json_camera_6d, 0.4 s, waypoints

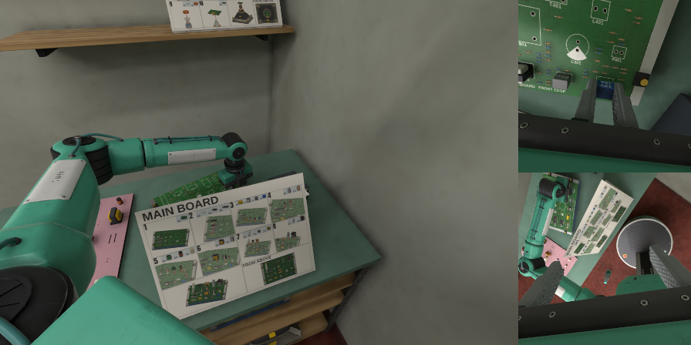R 118 -243 198, -13 65 75, 86 45 -24, 110. L -80 78 838, 0 76 65, 81 -39 45, 20. Base. Camera 1442, 0 -76 -65
{"right": {"position": [0.118, -0.243, 0.198], "rotation": [0.497, -0.615, 0.613, 0.859, 0.451, -0.244], "gripper": 0.110}, "left": {"position": [-0.080, 0.078, 0.838], "rotation": [-0.593, -0.524, 0.611, 0.805, -0.386, 0.450], "gripper": 0.020}, "base": [0.000, 0.000, 0.000]}

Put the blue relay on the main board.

{"right": {"position": [0.118, -0.243, 0.198], "rotation": [0.497, -0.614, 0.613, 0.858, 0.451, -0.244], "gripper": 0.110}, "left": {"position": [-0.080, 0.083, 0.840], "rotation": [-0.593, -0.524, 0.612, 0.805, -0.385, 0.450], "gripper": 0.010}, "base": [0.000, 0.000, 0.000]}
